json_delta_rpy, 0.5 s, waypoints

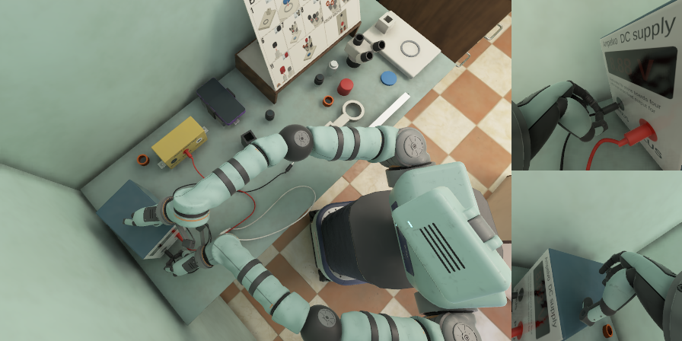R 832 -114 167, 28 -2 -96, 96 -7 28, 33, tips 12 8 92, 13 71 93, 5 36 63. L 802 -14 38, 54 -26 -80, -70 -66 -26, 0, tips 15 -32 91, 16 -44 92, 6 -38 53. Base. Camera 570 -12 940, -4 -26 -96, -99 11 1

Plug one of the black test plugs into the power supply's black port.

{"right": {"position": {"x": 3.0, "y": -2.2, "z": -14.2}, "rotation": {"roll": -0.1, "pitch": -0.1, "yaw": 0.0}, "thumb": {"thumb_x": 0.0, "thumb_y": -0.1, "thumb_z": 0.0}, "index": {"index_x": 0.2, "index_y": -0.2, "index_z": 0.0}, "middle": {"middle_x": 0.0, "middle_y": 0.0, "middle_z": 0.1}}, "left": {"position": {"x": -0.1, "y": 0.0, "z": -0.2}, "thumb": {"thumb_x": 0.3, "thumb_y": -4.2, "thumb_z": -2.0}, "index": {"index_x": 0.5, "index_y": 4.4, "index_z": -3.4}, "middle": {"middle_x": -0.1, "middle_y": 0.1, "middle_z": -0.4}}}
